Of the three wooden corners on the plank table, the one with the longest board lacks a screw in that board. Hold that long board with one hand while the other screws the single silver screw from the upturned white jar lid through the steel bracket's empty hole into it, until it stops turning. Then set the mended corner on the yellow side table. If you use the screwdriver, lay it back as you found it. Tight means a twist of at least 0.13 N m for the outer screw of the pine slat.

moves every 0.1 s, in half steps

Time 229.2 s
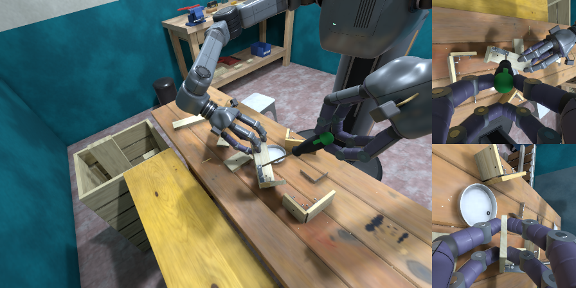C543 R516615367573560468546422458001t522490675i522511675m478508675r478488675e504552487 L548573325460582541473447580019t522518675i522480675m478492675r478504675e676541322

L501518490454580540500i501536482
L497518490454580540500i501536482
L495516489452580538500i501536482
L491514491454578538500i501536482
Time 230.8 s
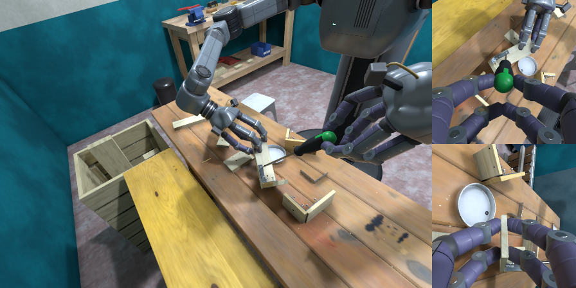C543 R516614366573560468546421459001t522490675i522510675m478509675r478488675e504552487 L549573322458583537525471592019t522518675i522480675m478492675r478504675e677542322

L504492517544422460500i501536482
L500492516546422460500i501536482
L496490514546424460500i501536482
L492490513546424460500i501536482
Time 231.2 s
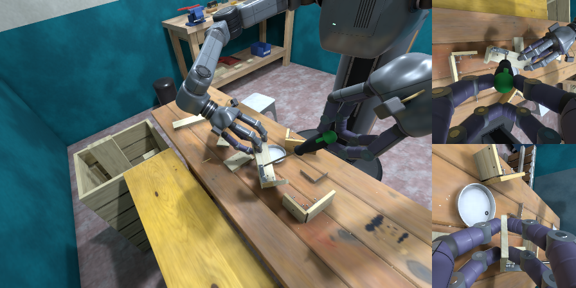C543 R516614366574560468546421459001t522490675i522510675m478509675r478488675e504552487 L549571325461582542459443572019t522518675i522480675m478492675r478504675e676541322

L490490511546422460500i501536482
L491490509546422460500i501536482
L489490506546424460500i501536482
L485490504544424460500i501536482
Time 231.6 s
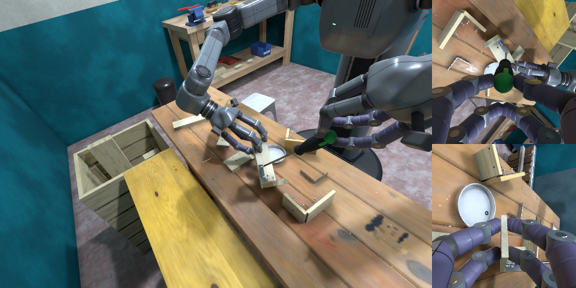C543 R516614366574560468546421459001t522490675i522510675m478509675r478488675e504552487 L547569327459578547415448512019t522518675i522480675m478492675r478504675e674541321

L484492500544422460500i501536482e494492497
L484492498546422460500i501536482e500492500
L487494494546422460500i501536482e500496500
L487496492546422460500i501536482
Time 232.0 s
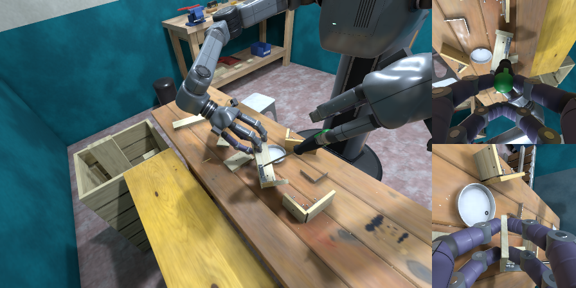C543 R516614366574560468546421459001t522490675i522510675m478509675r478489675e504552487 L543567326455576548414478454019t522518675i522480675m478492675r478504675e673540321

L488500488546422460500i501536482
L490500486544422462500
L492502487544424462500
L494504487546424460500
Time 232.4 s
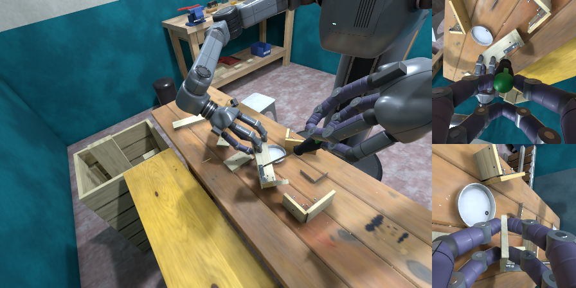C543 R516614366574560468546421459001t522490675i522510675m478509675r478489675e504552487 L541567323450574545463529412019t522518675i522480675m478492675r478504675e674540321

L496504485546422460500
L500506486546422460500
L502508486546422460500
L506510489546422460500
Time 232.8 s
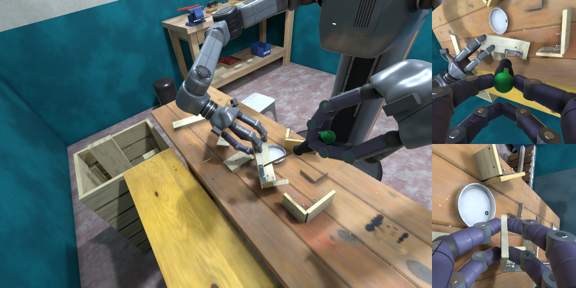C543 R516614366574560468546421459001t522490675i522510675m478509675r478489675e504552487 L540569319447575540529560426019t522518675i522480675m478492675r478504675e675539322

L507510491546422460500
L509510491544424460500
L511510494544426462500e510490501
L512508498541430466500e510488499
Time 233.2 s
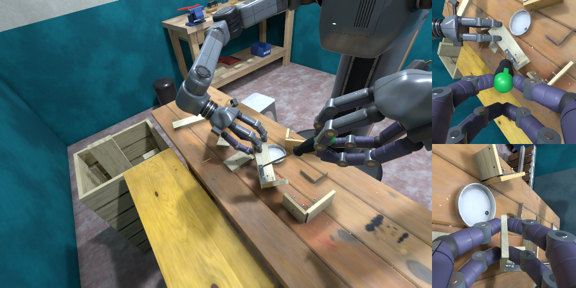C543 R516614366574560468546421459001t522490675i522510675m478509675r478489675e504552487 L543572317448578536577560479019t522518675i522480675m478492675r478504675e677538322

L508504499526456477500
hold
hold
hold
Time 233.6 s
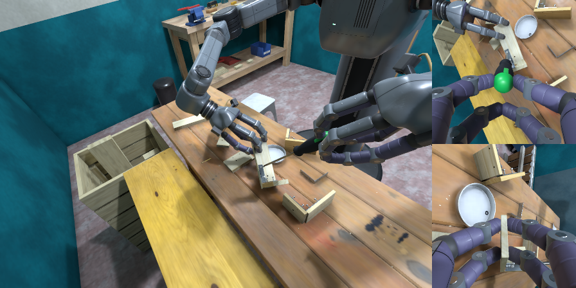C543 R516614366574560468546421459001t522490675i522510675m478509675r478489675e504552487 L543572317449579535583556494019t522518675i522480675m478492675r478504675e678537322

L495508505
L491516509497506504500
R500498500 L486510510481532517500
L484504510463560531500
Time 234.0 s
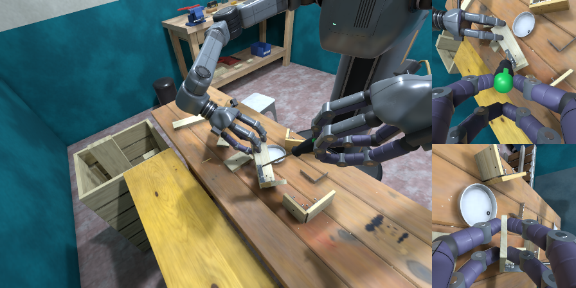C543 R516614367573560468546422458001t522490675i522511675m478508675r478488675e504552487 L542573318448578536578560482019t522518675i522480675m478492675r478504675e677538322

L484500510456572536500
L484498514454576540500
L486498516454578542500
L489498519452578541500
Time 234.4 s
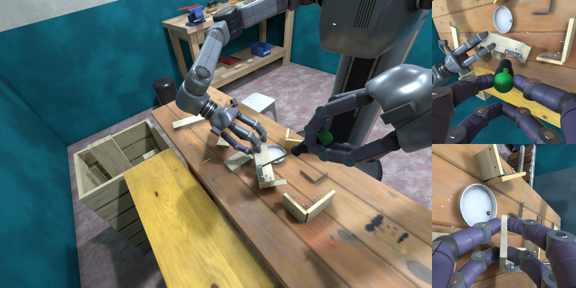C543 R516614367573560468546422458001t522490675i522511675m478508675r478488675e504552487 L540570320447575541524559423019t522518675i522480675m478492675r478504675e675539322

L493500519452578541500
L497502520454580540500
L499502520454580540500
L499504522454578542500e498500500
